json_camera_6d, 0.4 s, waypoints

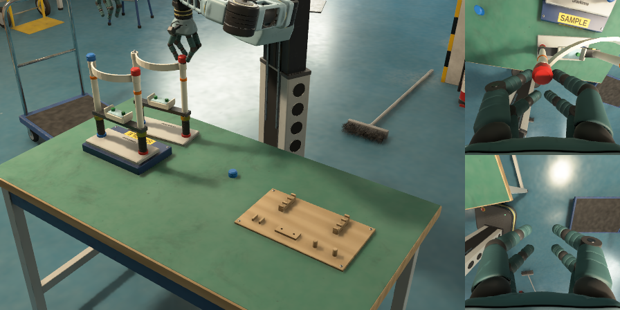R -503 -578 2342, 0 85 52, -71 -37 60, 29, tips 18 -23 131, 19 23 131, -19 23 131, -19 -22 131. L -160 -337 1938, 0 85 53, -90 -23 38, 25, tips 19 20 131, 19 -20 131, -19 -9 128, -19 11 128. Base. Camera 1787, 0 -85 -52
{"right": {"position": [-0.503, -0.578, 2.342], "rotation": [-0.707, 0.370, -0.602, -0.707, -0.371, 0.602], "gripper": 0.029, "thumb": [0.018, -0.023, 0.131], "index": [0.019, 0.023, 0.131], "middle": [-0.019, 0.023, 0.131], "ring": [-0.019, -0.022, 0.131]}, "left": {"position": [-0.160, -0.337, 1.938], "rotation": [-0.441, 0.472, -0.763, -0.897, -0.232, 0.375], "gripper": 0.025, "thumb": [0.019, 0.020, 0.131], "index": [0.019, -0.020, 0.131], "middle": [-0.019, -0.009, 0.128], "ring": [-0.019, 0.011, 0.128]}, "base": [0.000, 0.000, 0.000]}

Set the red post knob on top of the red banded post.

{"right": {"position": [-0.503, -0.578, 2.342], "rotation": [-0.707, 0.370, -0.602, -0.707, -0.370, 0.603], "gripper": 0.030, "thumb": [0.018, -0.023, 0.131], "index": [0.019, 0.023, 0.131], "middle": [-0.019, 0.023, 0.131], "ring": [-0.019, -0.023, 0.131]}, "left": {"position": [-0.150, -0.329, 1.929], "rotation": [-0.968, 0.132, -0.213, -0.250, -0.508, 0.824], "gripper": 0.009, "thumb": [0.019, 0.012, 0.128], "index": [0.019, -0.003, 0.125], "middle": [-0.019, -0.004, 0.126], "ring": [-0.019, 0.006, 0.126]}, "base": [0.000, 0.000, 0.000]}
